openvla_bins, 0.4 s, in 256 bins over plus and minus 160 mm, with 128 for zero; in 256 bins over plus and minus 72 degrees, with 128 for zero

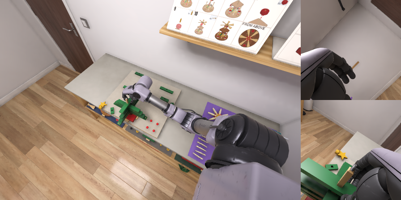R -147 4 824, -8 63 77, -89 -39 23, 20, tips 15 29 124, 22 64 125, 5 63 125, -12 43 56, -28 41 51. L -422 436 374, -64 16 76, 57 76 32, 42, tips 15 -18 124, 23 -76 125, 5 -75 125, -13 -76 122, -34 -76 109. Base. Head -60 58. Camera 894, 0 -54 -84

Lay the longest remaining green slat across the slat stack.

128 135 139 128 128 128 13 128 128 128 128 128 128 128 128 128 128 128 128 128 128 128 128 128 128 128 128 128 112 128 128 128 128 128 128 128 128 128 128 128 128 128 128 128 128 128 128 128 128
